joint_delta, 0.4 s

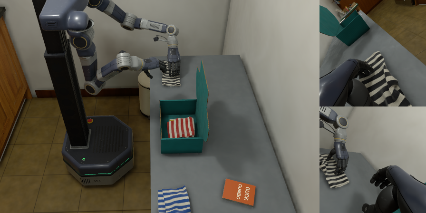R joints 4 7 24 127 44 -92 -39, 429 -206 999, 33 19 -93, 81 45 38, 52, tips 15 13 124, 21 80 126, 4 81 126, -13 80 122, -28 82 110. L joints 21 47 -58 59 74 -74 -70, 524 41 826, -1 -4 -100, 0 100 -4, 88, tips 15 5 124, 21 -99 125, 4 -98 125, -13 -99 122, -28 -99 105. Torso joints 610. Base. Camera 399 -1558 2044, 3 72 -69, 100 -4 0

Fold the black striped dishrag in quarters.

R501509500502497490505501t501500500i500500500m500499500r500500500l500500500 L496494501488498510489499t500500500i500500500m500500500r500500500l500500500 B500500500
